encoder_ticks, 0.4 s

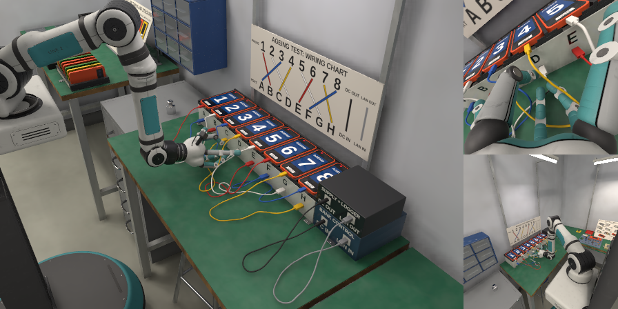R joints 30 62 117 152 73 -7, 627 -195 56, 96 -3 -29, -29 -12 -95, 22, tips 0 -19 147, 113 -36 129, 11 15 147, -11 15 147, -112 -37 129. Torso joints 737. Base. Camera 35 -1236 861, 43 71 -57, 85 -52 -1
2387,2758,3378,3778,2876,1968,22,0,-19,147,113,-36,129,11,15,147,-11,15,147,-112,-37,129,737,0,0,2048

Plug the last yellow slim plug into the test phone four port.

2386,2760,3364,3777,2864,1974,22,0,-19,147,113,-36,129,12,16,147,-12,16,147,-113,-37,129,737,0,0,2048
